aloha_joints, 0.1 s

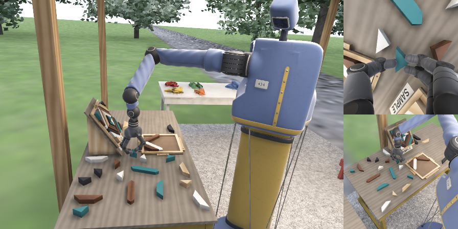R joints 95 96 -122 113 -65 -11 136, 419 -692 899, 0 0 -100, 86 -51 0, 17, tips 0 -21 158, 15 19 160, -15 18 160. Torso joints 862. Base. Camera 1479 120 1659, -83 -44 -35, -49 87 6
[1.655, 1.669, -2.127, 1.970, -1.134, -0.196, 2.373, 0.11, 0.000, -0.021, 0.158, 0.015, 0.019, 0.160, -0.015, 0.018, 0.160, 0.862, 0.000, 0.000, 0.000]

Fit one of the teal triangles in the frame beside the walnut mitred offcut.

[1.642, 1.751, -2.080, 2.041, -1.181, -0.215, 2.240, 0.01, 0.000, -0.013, 0.155, 0.015, 0.011, 0.157, -0.015, 0.012, 0.157, 0.862, 0.000, 0.000, 0.000]
